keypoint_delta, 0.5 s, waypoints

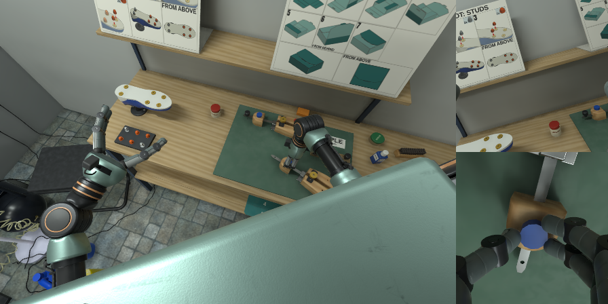R 251 792 383, 0 100 0, -33 0 -95, 18, tips 0 -18 145, 12 16 146, -12 18 146. L -229 435 296, 43 -10 90, 87 31 -38, 126, tips 0 75 145, 12 -74 147, -12 -74 147. Base. Camera 863, 0 88 47, 100 0 0

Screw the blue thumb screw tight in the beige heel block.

R502504497505500475494500527t500514494i500488495m500488497 L500500500 B500500500
